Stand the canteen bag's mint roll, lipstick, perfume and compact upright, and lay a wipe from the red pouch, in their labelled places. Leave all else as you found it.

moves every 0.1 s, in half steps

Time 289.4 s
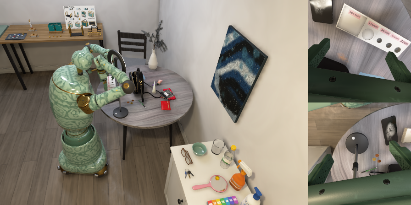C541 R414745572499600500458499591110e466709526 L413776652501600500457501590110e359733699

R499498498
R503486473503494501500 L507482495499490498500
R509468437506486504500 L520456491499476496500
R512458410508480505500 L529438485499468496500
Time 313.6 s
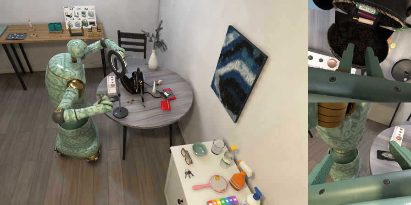C541 R405749537446537576571470564110e365731474 L450765650525597504528497404023e395723707

L498500501475398494500
L500500500475400494500
L499500498475400494500
L497500499475398494500
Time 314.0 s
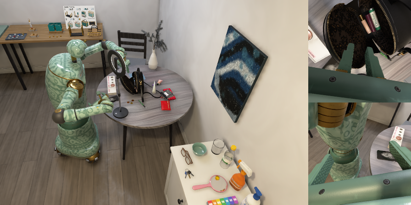C541 R405749537446537576571470564110e365731474 L450765650525597504586480453023e396728707

L498500501475398494500
L504516501481422494500
L516544503492462496500
L523566504499490496500
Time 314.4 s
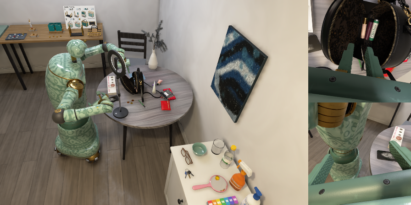C541 R405749537446537576571470564110e365731474 L452769650526597505595474518023e398734706

L525572504501500496500
L525570504e502538499
L523568504501502497500e503532497
L518554504
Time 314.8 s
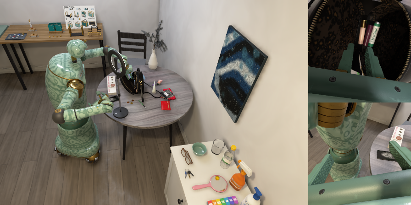C541 R405749537446537576571470564110e365731474 L458785651528596505594472518023e399743706

hold
L500502500
hold
hold
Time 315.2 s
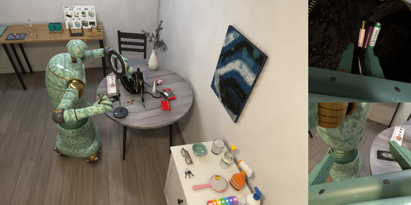C541 R405749537446537576571470564110e365731474 L459788651528596505594471517023e399745706

L513530495501500496500
L526560490501500491500e507524485
L538570493503500486500e504524488
L542566500503502480500e503524490
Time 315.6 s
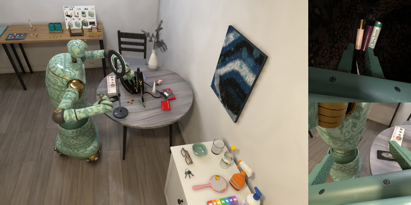C541 R405749537446537576571470564110e365731474 L464799650534594506592466517023e400749703

L543558506502502482500e503522490
L536548510503500490500e505510485
L519540517501496508500e508504482
L499532526496492525500
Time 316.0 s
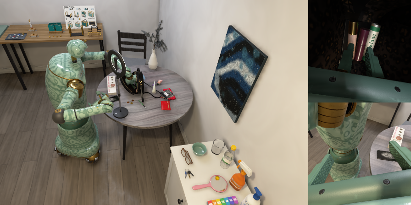C541 R405749538446537576571470564110e365731474 L471809651540591508590459517023e401752700

L477520542491492533500
L467506550488494532500
L478504538
L493510517
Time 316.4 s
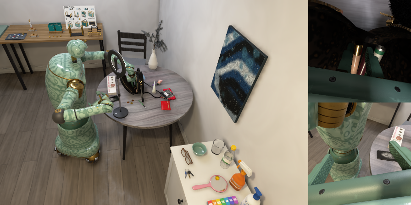C541 R405749538446537576571470564110e365731474 L467813661519598504595481523023e399752703

L500514506
L503514501
L505512496
L505510492
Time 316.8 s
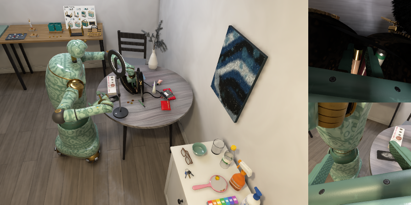C541 R405749538446537576571470564110e365731474 L468816662518598503595481523023e399754702

L504508492499500498500
hold
hold
L499502498500500500496
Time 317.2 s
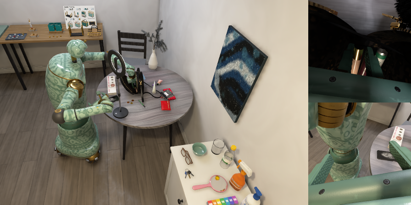C541 R405749538446537576571470564110e365731474 L468817661519598504595481523023e400754702

hold
L499500498500500500496
L500498500
hold
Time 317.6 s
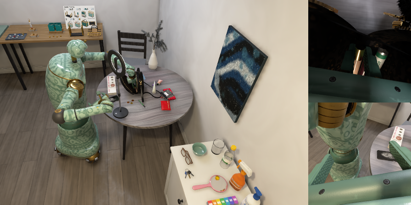C541 R405749537446537576571470564110e365731474 L468817660518598504595481523018e400755701

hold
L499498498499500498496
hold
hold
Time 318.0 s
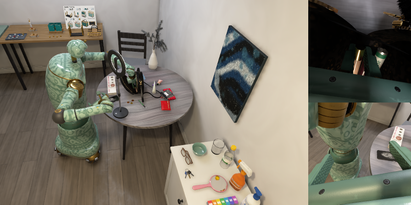C541 R405749537446537576571470564110e365731474 L468817660519598503595480523018e400755702

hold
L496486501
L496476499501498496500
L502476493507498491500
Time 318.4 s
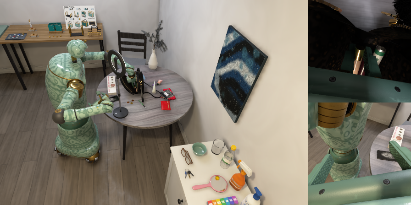C541 R405749538446537576571470564110e365731474 L468814660522598504595478524018e399753703

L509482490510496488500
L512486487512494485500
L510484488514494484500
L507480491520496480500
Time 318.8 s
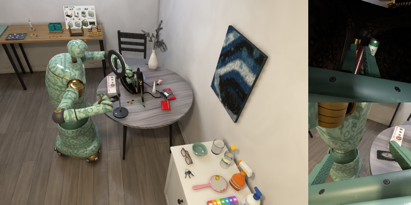C541 R405749538446537576571470564110e365731474 L470811658532594515590465525014e401751700

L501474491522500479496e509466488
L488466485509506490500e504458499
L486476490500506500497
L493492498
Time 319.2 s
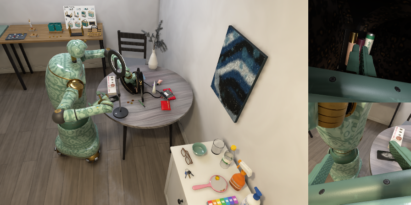C541 R405749537446537576571470564110e365731474 L469806656539590521588458520005e402744700

hold
hold
L504514505494502506507
L506528511490504512518
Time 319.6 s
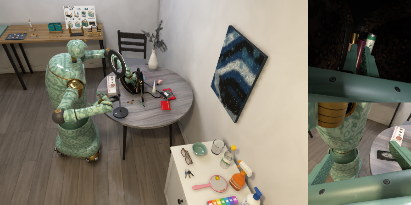C541 R405749537446537576571470564110e365731474 L469808656535592517590461520022e401745700

L503528514486504516500
L497522514486504516500
L491516516486504516500
L490516519486504514500
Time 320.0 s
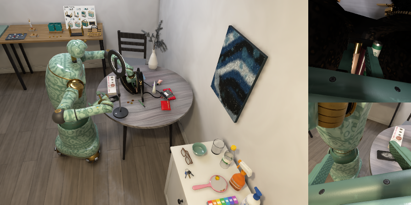C541 R405749537446537576571470564110e365731474 L469813659526596508594473520023e400750702

L495518515491502510500
L498520507496500508500
L501516497
L502514493499500503500
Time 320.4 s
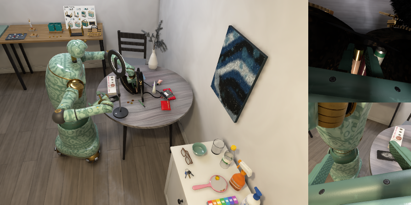C541 R405749537446537576571470564110e365731474 L469817661520598504596480520023e400752702

hold
hold
L499500498
L499498498500500500493
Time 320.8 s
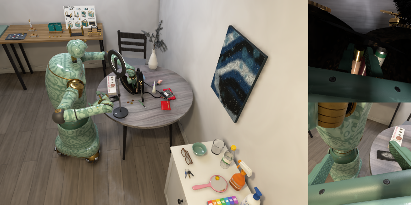C541 R405749538446537576571470564110e365731474 L469818660519598503596480520022e400753701

hold
hold
L498500501500500500493
hold
hold
L500500500500500500504
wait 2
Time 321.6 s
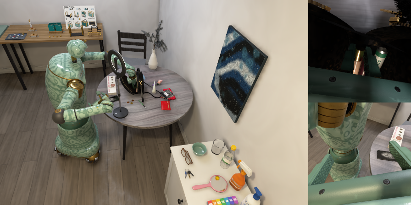C541 R405749537446537576571470564110e365731474 L469818660519598503596480520017e400753701

hold
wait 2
L496486499501500497500
L496476499502498495500
L502476495505498490500
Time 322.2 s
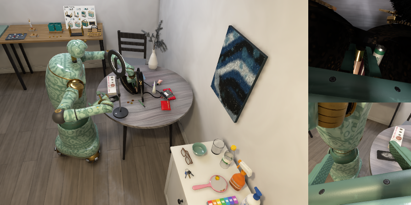C541 R405749538446537576571470564110e365731474 L469815660522597505595477521017e400751702

L514482491507496485500
L517486489508494482500
L515484488510494481500
L510476486515494477500
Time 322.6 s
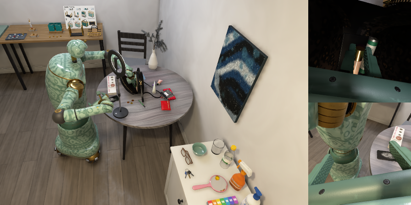C541 R405749538446537576571470564110e365731474 L472811657535593513590463522017e401750701

L498468484519496476500
L476454485512500493500
L457440486504504511500
L453438481492508520500
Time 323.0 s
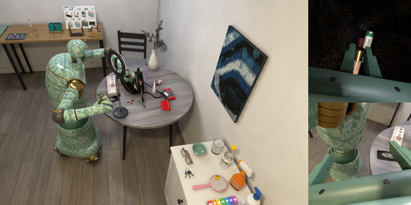C541 R405749537446537576571470564110e365731474 L466801654537591519590459518017e401742700

L459442475483508519500
L469440484482506515500
L476442494484506510500
L485462499489504504500
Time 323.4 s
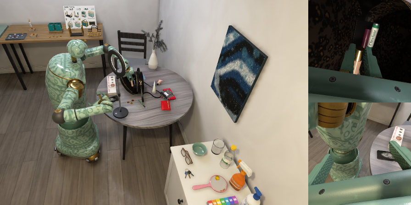C541 R405749537446537576571470564110e365731474 L460789651530595507594470518017e399736705

L494488500494502502500
hold
L500500500
hold
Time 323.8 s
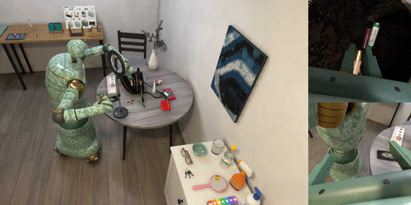C541 R405749537446537576571470564110e365731474 L459788651529596505594471518017e398736706

L494482500499500504500
L484448497498500511500
L476420494495500517500
L472410493496498518500
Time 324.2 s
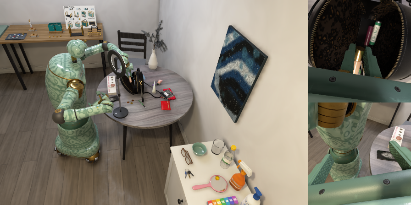C541 R405749537446537576571470564110e365731474 L456776651520598503596480518017e398730705

L470412494497498520500
L472412493497500520500
L477428496498520518500
L489464498503562509500
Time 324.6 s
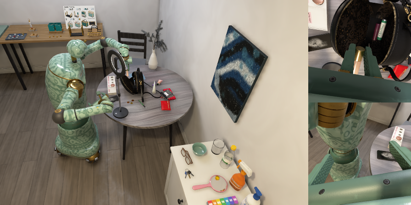C541 R405749537446537576571470564110e365731474 L450760650507600501600493506017e397717701

L497492499506594504500
L500500500507604502500
L498498501506604500500
L498498501507604502500
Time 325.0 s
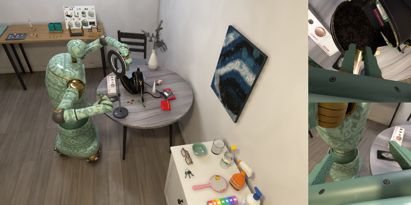C541 R405749537446537576571470564110e365731474 L450760649507600501575496434017e396714700

L500500500507604502500
L500500500505604502500
L499498503505604502500
L498498501507604502500
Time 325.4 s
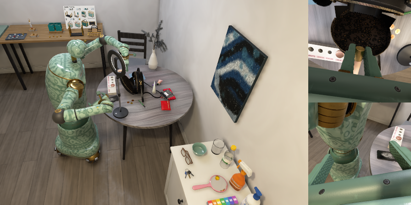C541 R405749537446537576571470564110e365731474 L450760650506600501516500401017e395711700

L491498503500590500500
L475494513487558498500
L461492523475534496500
L456492526471526498500
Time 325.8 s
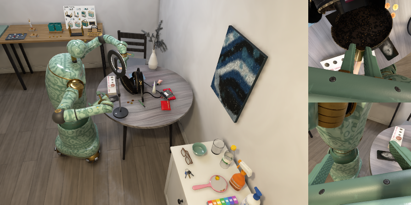C541 R405749537446537576571470564110e365731474 L446759652508599490467493406017e390713709

L456490525471524498500
L457490522473524495500
L458490524472524493500
L456490525472524493500
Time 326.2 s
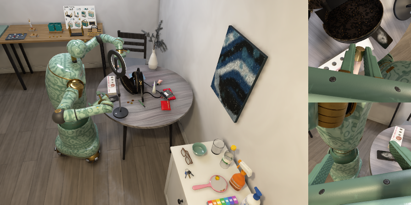C541 R405749537446537576571470564110e365731474 L437757658508594468449476417017e380720724

L456488525472524493500
L458488524473522491500
L458488524472522489500
L456490525472522489500
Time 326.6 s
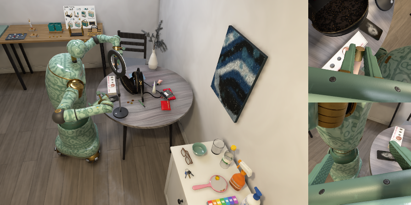C541 R405749537446537576571470564110e365731474 L427754663508585448434465434017e368728735

L456492525472522487500
L458498524471520485500
L459506523473520484500
L459514523473520484500
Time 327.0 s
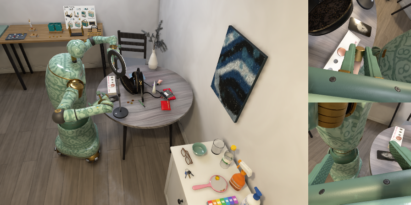C541 R405749538446537576571470564110e365731474 L418754669507571430421461453017e354737742

L464522519473518484500
L471530515472516482500
L478538510472516481500
L486544507472514481500
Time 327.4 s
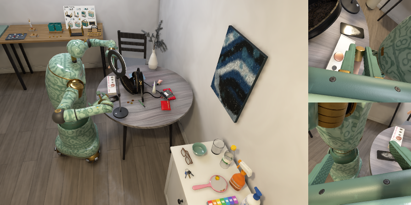C541 R405749537446537576571470564110e365731474 L412761672506553416411465472017e342745745

L491546503474514480500
L493544498473514478500
L497544497473512478500
L497546497473510478500
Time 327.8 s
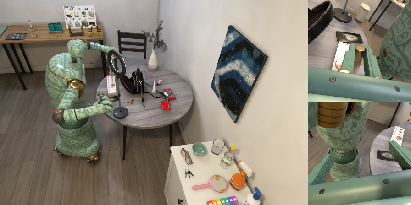C541 R405749537446537576571470564110e365731474 L411772673504531405403477489017e338752745

L499546498472508476500
L499544498472508476500
L497544497472506476500
L497544497472504476500
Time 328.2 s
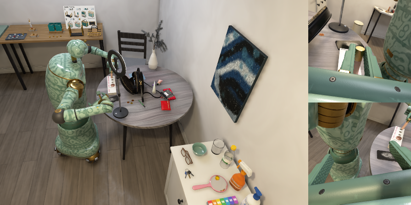C541 R405749538446537576571470564110e365731474 L411782672503509400400494497017e339760743

L497546499478504480500
L500548500
L500540500
L497520499500500500500
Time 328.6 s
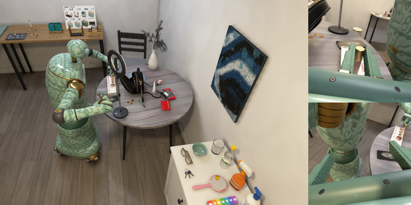C541 R405749538446537576571470564110e365731474 L411791672502501400400500498017e342767741

hold
hold
L500500500497500499500
L498500501494500496500
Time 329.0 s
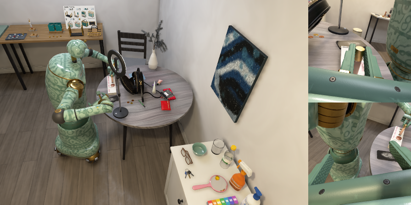C541 R405749537446537576571470564110e365731474 L411792672502500400400501498017e342768741

L498506501495500498500
L498510501
L500514500e506500500
L500516500
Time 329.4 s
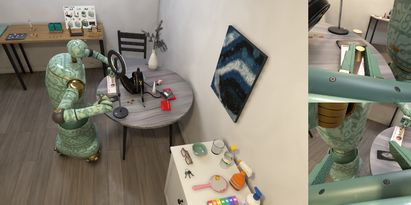C541 R405749538446537576571470564110e365731474 L411794672502498400400501498018e342769740

L500520500
L497524499
L497516499
L500506500
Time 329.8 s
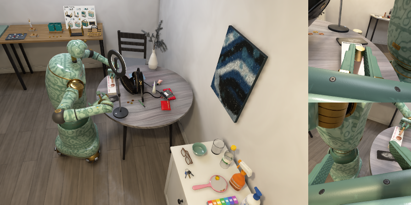C541 R405749537446537576571470564110e365731474 L410798672502498400400501498018e343771739

hold
hold
L500504500502500499510
L500504500502500499509
hold
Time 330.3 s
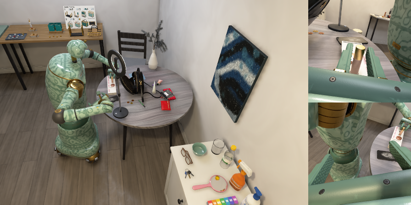C541 R405749538446537576571470564110e365731474 L411798672501498400400501498026e343771739

hold
hold
L498498501
L498494505
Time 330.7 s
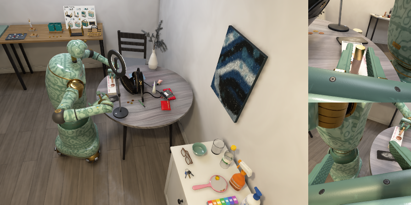C541 R405749538446537576571470564110e365731474 L410798672502498400400501498027e343771739

L499474526
L499458545
L498468535
hold
